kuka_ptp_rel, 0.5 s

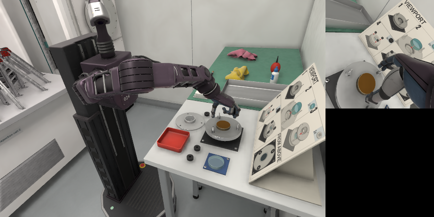R joints 114 16 -117 100 -108 50 -107, 533 51 968, 0 -1 -100, 93 37 0, 68, tips 12 -1 104, 20 80 106, 6 80 105, -8 34 55, -18 33 50. Torso joints 615. Base. Camera 647 -600 1432, -43 72 -54, 88 46 -10

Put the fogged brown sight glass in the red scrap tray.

PTP_REL {A1 -5.39, A2 -0.35, A3 -1.90, A4 0.11, A5 -8.10, A6 -2.05, A7 4.72}
GRIP(68.5)
